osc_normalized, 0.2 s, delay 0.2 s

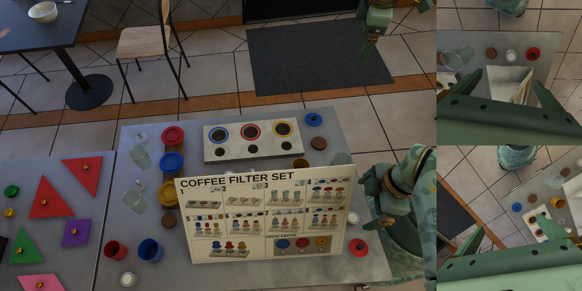R 442 -183 321, 0 0 -100, 0 100 0, 110. L 361 193 154, 14 2 -99, -14 99 0, 109. Base. Camera 588 501 838, 23 -47 -85, -95 -30 -9

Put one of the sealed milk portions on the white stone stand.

[0.000, 0.000, 0.000, 0.000, 0.000, 0.000, -1.00, -0.011, 0.007, -0.133, 0.006, -0.012, 0.013, -0.21, 0.000, 0.000, 0.000]
